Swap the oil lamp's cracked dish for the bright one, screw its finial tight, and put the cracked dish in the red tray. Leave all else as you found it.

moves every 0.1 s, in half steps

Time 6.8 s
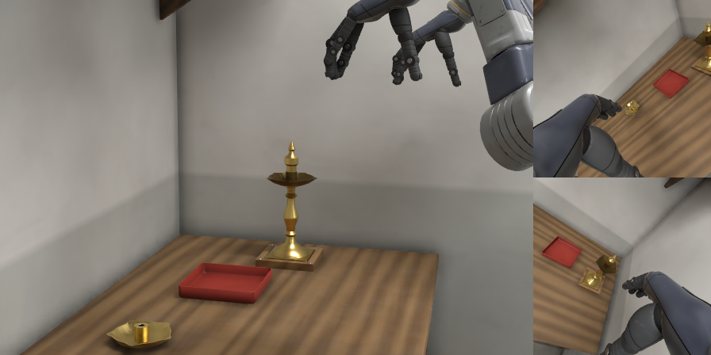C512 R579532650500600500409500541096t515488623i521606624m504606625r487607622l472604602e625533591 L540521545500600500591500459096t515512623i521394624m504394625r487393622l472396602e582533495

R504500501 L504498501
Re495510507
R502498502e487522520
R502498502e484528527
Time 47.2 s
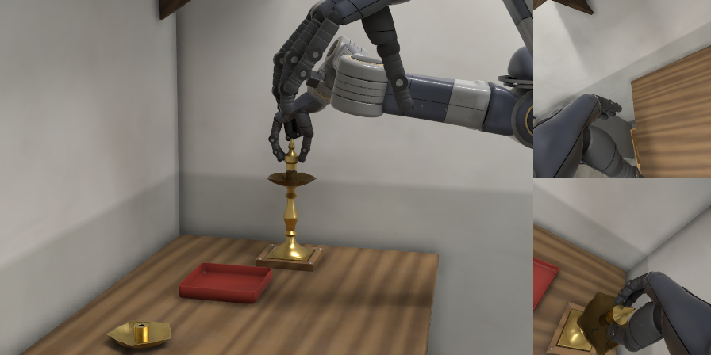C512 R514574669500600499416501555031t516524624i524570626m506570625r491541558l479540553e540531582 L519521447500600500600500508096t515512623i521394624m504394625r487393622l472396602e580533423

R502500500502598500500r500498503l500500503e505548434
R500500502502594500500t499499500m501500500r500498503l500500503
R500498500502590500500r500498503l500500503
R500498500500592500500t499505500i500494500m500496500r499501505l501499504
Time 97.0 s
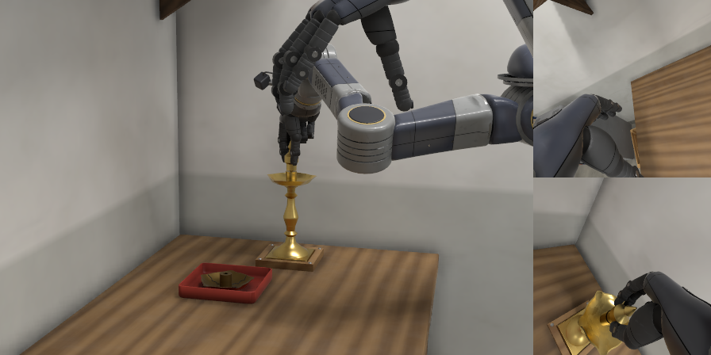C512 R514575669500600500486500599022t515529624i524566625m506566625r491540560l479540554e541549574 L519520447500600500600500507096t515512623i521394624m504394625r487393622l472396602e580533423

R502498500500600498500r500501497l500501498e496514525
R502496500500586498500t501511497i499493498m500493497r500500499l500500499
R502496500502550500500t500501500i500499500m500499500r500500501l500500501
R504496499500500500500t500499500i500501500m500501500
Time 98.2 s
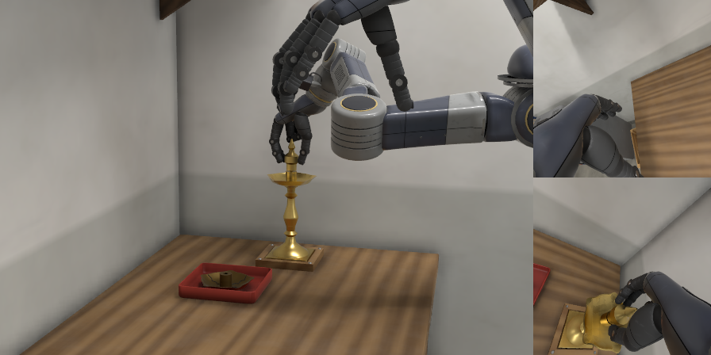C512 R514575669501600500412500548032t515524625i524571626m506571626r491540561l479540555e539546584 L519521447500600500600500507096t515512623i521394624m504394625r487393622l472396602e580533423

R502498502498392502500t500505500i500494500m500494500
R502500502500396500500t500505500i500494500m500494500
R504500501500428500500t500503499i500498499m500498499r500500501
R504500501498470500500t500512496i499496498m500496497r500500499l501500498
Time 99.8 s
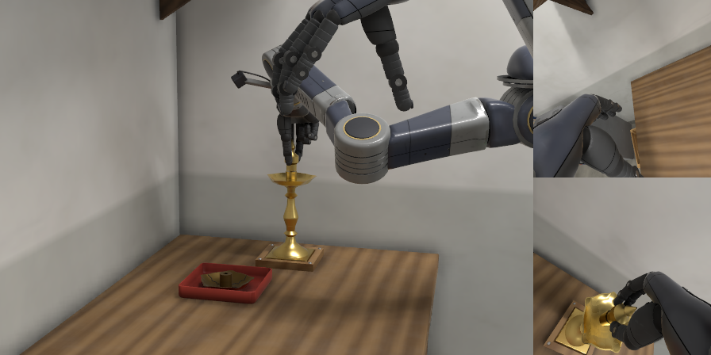C512 R513575669500600501532499595022t515529624i524566625m506567625r490541557l478541552e541554580 L519520448500600500600500507096t515512623i521394624m504394625r487393622l472396602e580533423

Re499494504
Rr500501499l500501499
hold
R504498499500502500500t501510497i499495498m500495498
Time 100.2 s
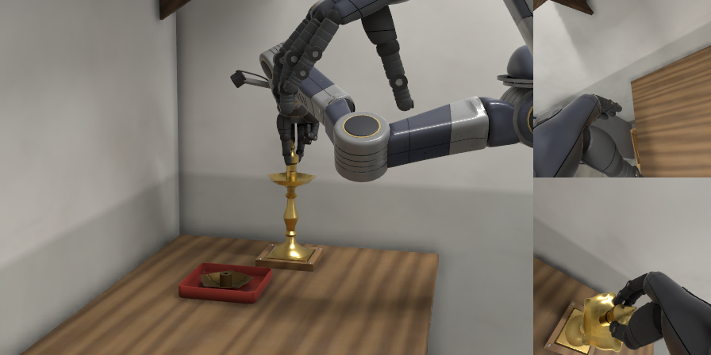C512 R514575669500600500533500594022t516529624i524566625m506566625r490542556l478542551e541554580 L519520447500600500600500508096t515512623i521394624m504394625r487393622l472396602e581533423

R504498499500506500500t499500500i500499500m500499500r500499501l500499501
R504496499498484500500t500498500i500501500m500501500
R504498499498438500500t500497500i500502500m500503500e505500469
R502498498500406500500t500497500i500503500m500504500
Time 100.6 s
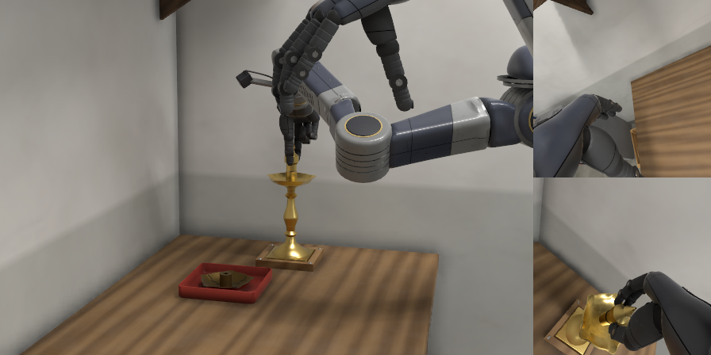C512 R514575669500600499515501599027t516526624i525568625m506568625r490541557l478541552e541554578 L519520447500600500600500507096t515512623i521394624m504394625r487393622l472396602e580533423

R504498497500400500500
R504500501500402500500m500501500
R502500502500402500500
R503500504500400502500m500499500
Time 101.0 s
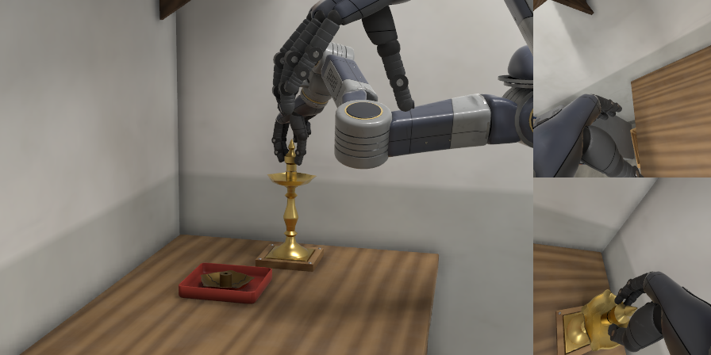C512 R514574668501600499436501576032t516524624i525570625m506571625r490541557l478541552e540548578 L519520447500600500600500507096t515512623i521394624m504394625r487393622l472396602e580533423

R505500503500396502500t500499500r500500501l501500501
R505500503500394500500t499504500i499496500m500496500r500499509l501498508
R502498502500392500500i499495500m500495500
R502498502500398502500i499495500m500495500e508478592
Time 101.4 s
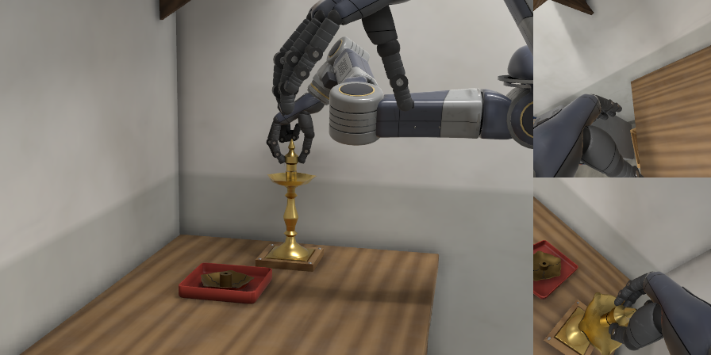C512 R514574669500600501400500507026t515526624i524566625m506567625r490540565l479539559e539542595 L519520447500600500600500508096t515512623i521394624m504394625r487393622l472396602e580533423

R504500501498432502500t500501500i499500500m500499500
R504500499498476500500t500509498i499497499m500497499r500501499l500500499
R504500497500536498500t501518495i499492498m500494497r500500497l501500497
R502500498500584498500t502523493i499489497m500491496e488516419
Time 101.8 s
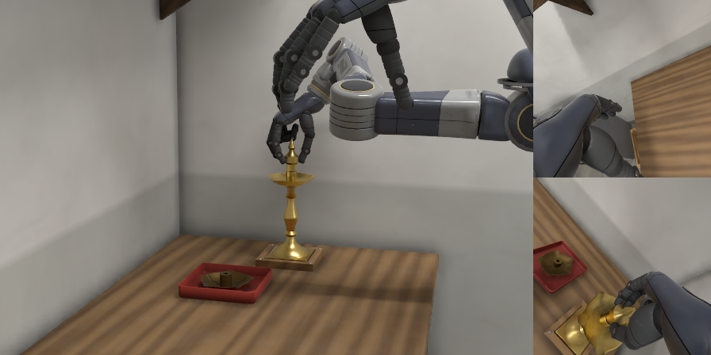C512 R514575669500600500400500508023t514528624i524566625m506566625r490540564l479539558e540541600 L520520448500600500600500507096t515512623i521394624m504394625r487393622l472396602e580533423

R502498498500604500500m500491496r500500497l501501497
R502498498500608500500t503522493i499489497m500490497r500500497e501530402
R502498498500608500500r500500497l500500498
R502498498502606500500m499489496r500500497l500500498e512534427
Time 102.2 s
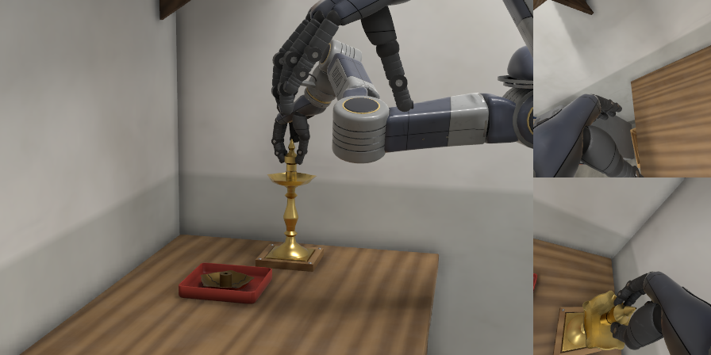C512 R514575669500600499429501571022t513529624i524566625m506567625r490540561l479540555e540547581 L519521447500600500600500507096t515512623i521394624m504394625r487393622l472396602e580533423

R502498498502602500500
R502498500500600500500t505521493i498488497r500501497l500501498
R502498500500602498500e501524508
R502498500502604498500t504520493m500489496l500500498
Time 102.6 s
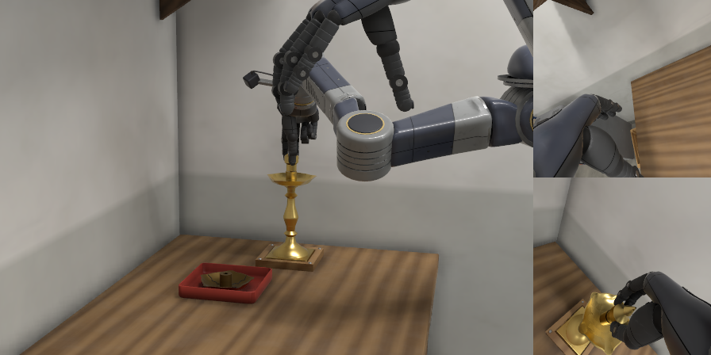C512 R514575669500600499508501600022t515529624i525566626m505566625r491541558l479540553e541553576 L519521447500600500600500508096t515512623i521394624m504394625r487393622l472396602e580533423

R502498500502580500500t501510497i499494498m500495498l500500499
R502498500500542500500t499500500i500500499m500501500r500499501l500500501
R502498500500488498500t499499500i500502500m500502500e499490494
R504498499500434498500t500498500i500503500m500503500
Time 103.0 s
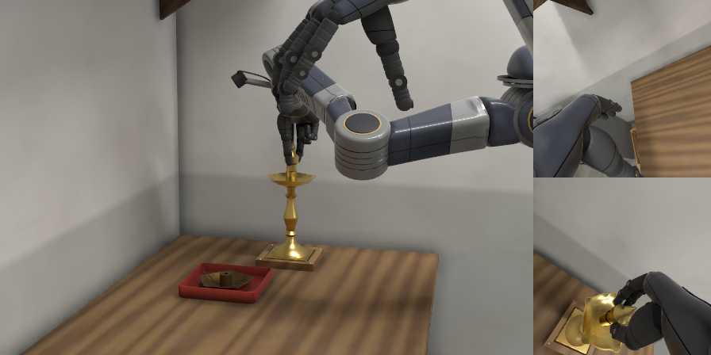C512 R513575669500600500529500596025t514527624i525567625m506568625r491540558l478540553e541553579 L519520447500600500600500507096t515512623i521394624m504394625r487393622l472396602e580533423

R504498497498406500500t500497500i500504500m500504500
R504500499500402500500
R502500502500400500500e497510521
R503500504500396500500t500498500m500499500r500500501l500499501e494516548
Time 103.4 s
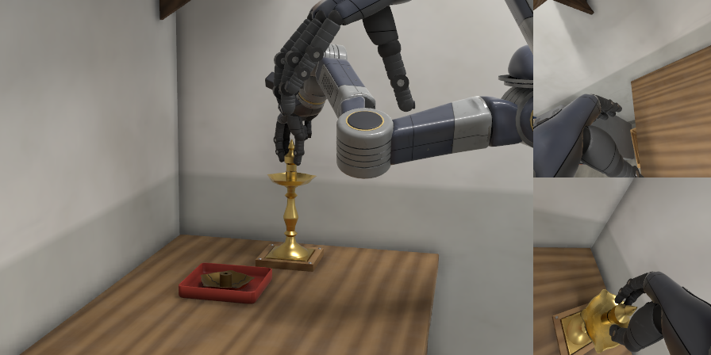C512 R514575668501600500448501586032t514524624i525571625m506572625r491540559l478540553e541552577 L520521447500600500600500507096t515512623i521394624m504394625r487393622l472396602e580533423

R505500505500392500500r500500502l500500502
R505500503500392500500t501499500i499500500l501499504e490462573
R504500501500390502500t501505500i499495500m501495500r499500506l501499505e495454586
R502498502498390502500t501504500
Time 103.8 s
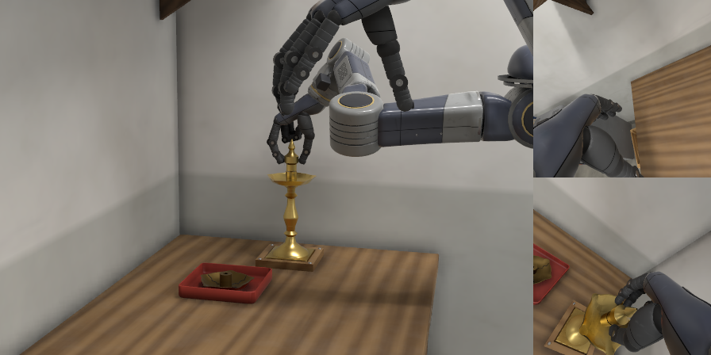C512 R514575669500600501402500520028t514526624i524569625m506568625r490540563l479539558e539546592 L519520447500600500600500507096t515512623i521394624m504394625r487393622l472396602e580533423

R504498501498406500500t501504500i500495500m500495500e507472588
R504500501498444500500t500499500i500495500m500499500
R504500499498494500500t500507498i499497499m500497498
R504500497500552500500t501516496i499494498m500493497r500501498l500500498
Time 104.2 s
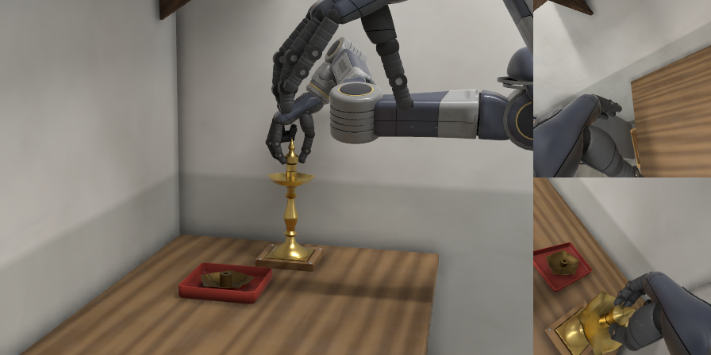C512 R514575669500600500400500495024t515527624i524566625m506566625r490540565l479539559e540542603 L519520448500600500600500507096t515512623i521394624m504394625r487393622l472396602e580533423

R503498495500594498500t501518495i499493498m500492497r500500497l501500497
R501498496500608500500t502516496e497528401
R502498498500608500500t503517495i498492498m500491497r500500497l501501497
R502498498500606500500t504519494i498491497m499490496r500500497
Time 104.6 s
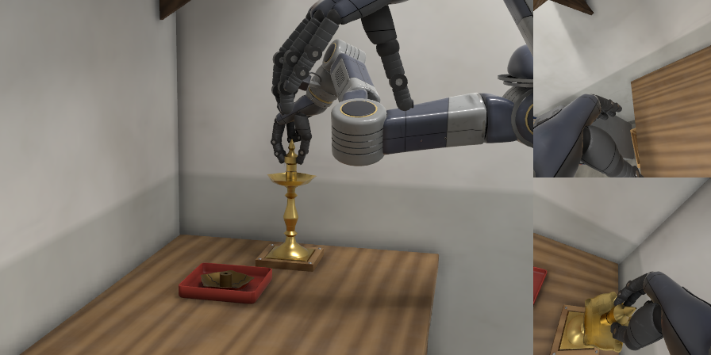C512 R514575669500600499427500568023t513529624i524566625m506566625r490540562l479539556e540548584 L519520447500600500600500507096t515512623i521394624m504394625r487393622l472396602e580533423

R502498498502604498500t504520494i498490497m499489496l500500498e510528441
R502498498502602498500r500501497l500500498
R502498500502600500500t504519494l500500498e506520485
R502498500500602500500
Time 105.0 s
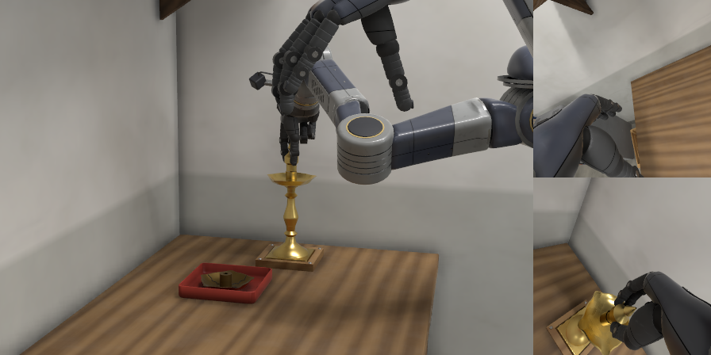C512 R514575669500600500485500599022t514529624i524566625m506566625r490541559l479540553e541554576 L519520447500600500600500507096t515512623i521394624m504394625r487393622l472396602e580533423

R502498500500598498500t503516495i499491497m500491497r500501498l500501499
R502498500502568498500t501506499i499497499m500497499r500500499l500501500
R502498500502528500500t499499500i500501500m500501500r500499501l500500501
R504498499498472500500t499498500i500502500m500502500e502496486
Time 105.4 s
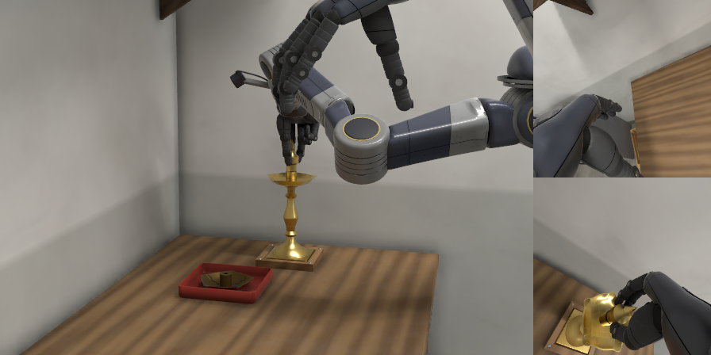C512 R514575669500600501534499594024t514528624i524567625m506567625r490541558l478540553e541555581 L519520447500600500600500507096t515512623i521394624m504394625r487393622l472396602e580533423

R504498499498422500500t500497500i500503500m500503500r500500501
R502498498500402500500m500503500
R504500499500400500500
R504500501500402500500
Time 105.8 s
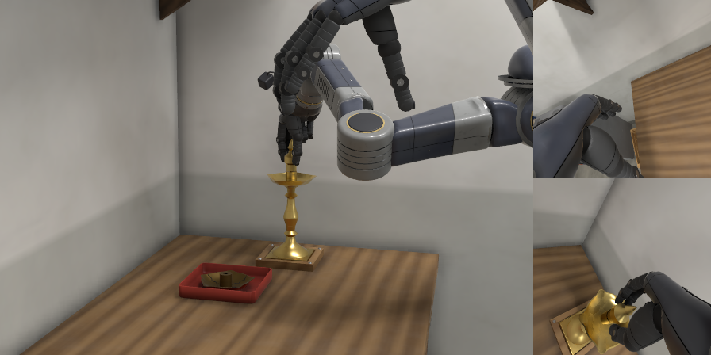C512 R514575668500600499461501592031t514525624i524570625m506571625r490541559l478540554e541552576 L520520447500600500600500507096t515512623i521394624m504394625r487393622l472396602e580533423

R503500504502402500500
R503500504500400500500
R505500503500396500500t500499500r500500502l500500501
R504498501500392500500t501505500i500495500m501495500r500500507l501499506
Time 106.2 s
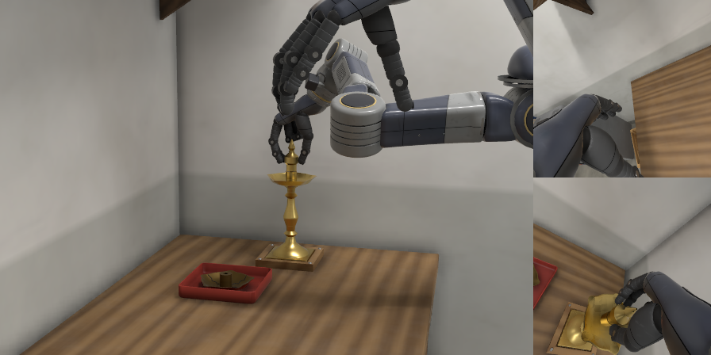C512 R514575669501600500408500538031t514525624i524570625m506571625r490540560l478540554e539545587 L519521447500600500600500507096t515512623i521394624m504394625r487393622l472396602e580533423

R502498502500390500500t501504500e503472599
R504500501498412502500t501504500i500495500m501495500
R504500501498454502500i500499500m500499500
Rt500512497i499496499m500496498r500500499l500501499
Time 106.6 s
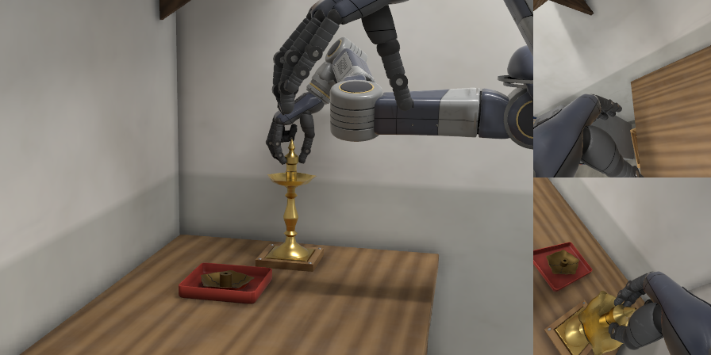C512 R514575669499600501401499488025t516527625i524567626m506567626r490541566l479539559e540541603 L519520448500600500600500507096t515512623i521394624m504394625r487393622l472396602e580533423

Rt500520494i498491497m499492496r500500497l500500497
Rt501522493i498489497m499490496
Rt501522493i499489497r500500497l501500497
Rm500490497r500500497
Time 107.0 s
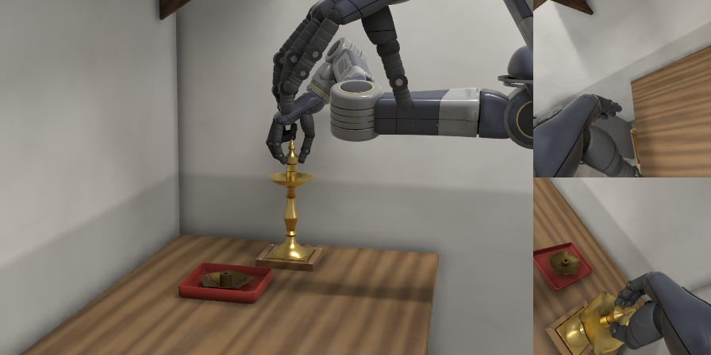C512 R514575669499600500401500488022t515528624i523565625m506566625r490540563l479539556e540542603 L519520447500600500600500507096t515512623i521394624m504394625r487393622l472396602e580533423

R502498500500496498500l501501498
Rr500500497l500500498
R502498500500534500500
R502500500500582500500r500501497l500500498e490510420
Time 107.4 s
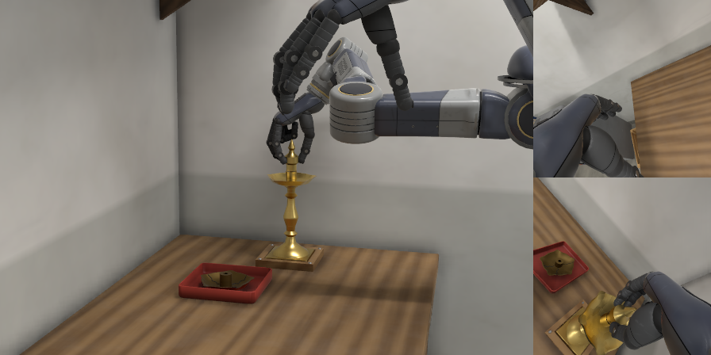C512 R514575669500600500400500506022t515528624i524565625m506566625r490540559l479539554e540542601 L520520448500600500600500507096t515512623i521394624m504394625r487393622l472396602e580533423

R502500498500604500500
R502500498500608500500
R502500500500606498500r499501498l500501499
R502500500500604498500e510530431
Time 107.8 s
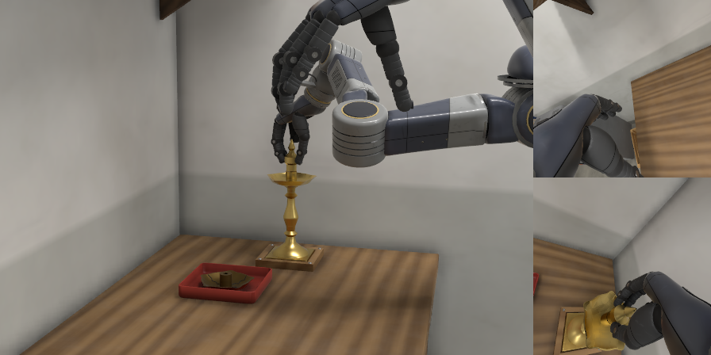C512 R514575669500600499435501576022t514529624i524565625m506567625r490542557l479540552e540548582 L519521447500600500600500507096t515512623i521394624m504394625r487393622l472396602e580533423

R504500499502602500500e511522445
R504500499502600500500m500489496r500501499l500501499
R502500500500602498500
R502500500500604498500
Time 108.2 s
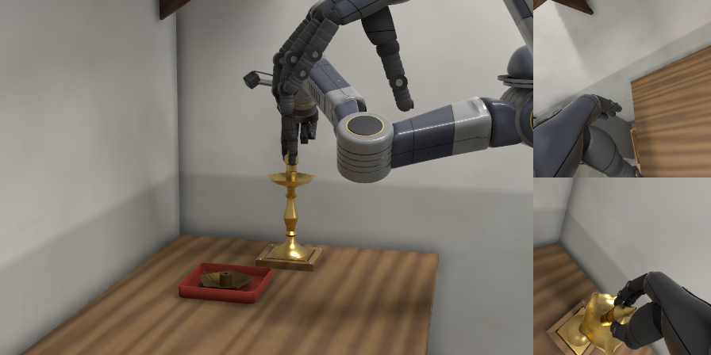C512 R513575669499600500507500600022t514529624i524565625m506567625r490543556l478541551e541553576 L519520447500600500600500507096t515512623i521394624m504394625r487393622l472396602e580533423

R504498499500582498500t501511497i499495498m500494498
R504498499500546498500t499500500i500499500m499500500
R504498499500494500500t500498500i500501500m500501500e499494496
R504500499498438500500t500497500i500503500m500502500e504496467
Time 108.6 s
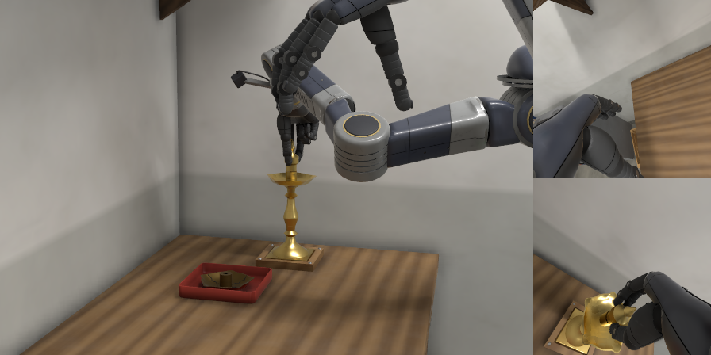C512 R513575669500600500523500597026t514527624i525567625m506568626r490543556l478542551e541554580 L519520447500600500600500507096t515512623i521394624m504394625r487393622l472396602e580533423

R504500497498408500500t500497500i500504500m500504500
R504498499500400500500
R502498502500400500500e497482505
R502500502500402502500t500499500r500499502l500499501
